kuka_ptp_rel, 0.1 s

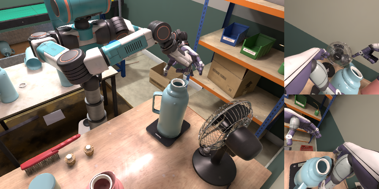R joints 100 -4 -74 75 -102 73 -154, 497 246 400, 0 0 -100, 58 82 0, 66, tips 15 -10 122, 16 104 118, 6 38 89, -9 33 83, -19 32 73. L joints -34 56 51 129 84 -43 66, 431 367 350, 49 -78 -38, -85 -53 0, 93, tips 15 22 116, 21 -115 112, 4 -117 116, -12 -117 112, -29 -113 90. Torso joints 521. Camera 957 -267 881, -61 43 -67, 55 84 3

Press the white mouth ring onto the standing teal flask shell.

R: PTP_REL {A1 -0.21, A2 0.15, A3 -0.70, A4 0.32, A5 -0.02, A6 -0.65, A7 0.28}
R: GRIP(55.0)
R: SET_thumb({thumb_x -0.1, thumb_y 3.7, thumb_z -0.2})
R: SET_index({index_x 0.0, index_y -2.8, index_z 0.6})
L: PTP_REL {A1 -0.12, A2 -0.26, A3 -0.48, A4 -0.09, A5 -0.13, A6 0.37, A7 -0.42}
L: GRIP(93.0)
SET_torso({t1 3.6})
